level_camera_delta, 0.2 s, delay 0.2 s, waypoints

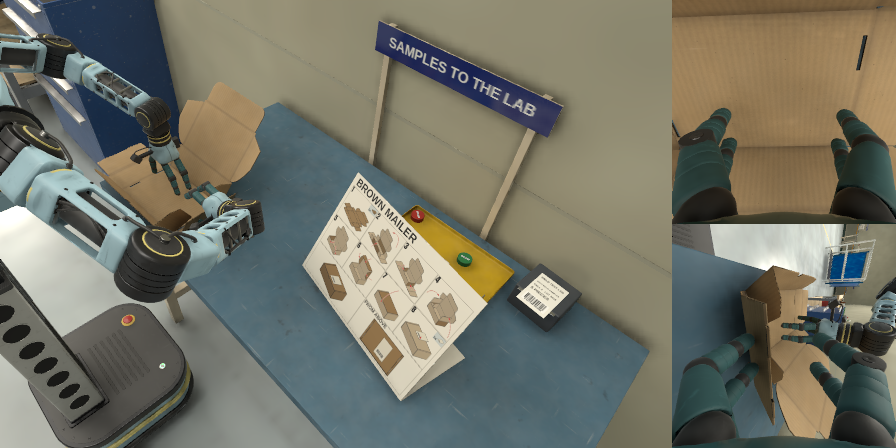R -291 823 802, -65 47 60, -35 -88 32, 60, tips 18 -38 131, 19 38 131, -19 38 131, -19 -38 131. L -437 916 1006, 1 100 0, -71 1 71, 110, tips 19 63 131, 19 -63 132, -19 -63 131, -19 64 132. Base. Camera 956, 4 73 68, 100 -6 0

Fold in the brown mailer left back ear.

R538506510485501488544t500478500i500522500m500522500r500478500 L455433529479481482488t500493500i500506500m500507500r500496500 B500500501
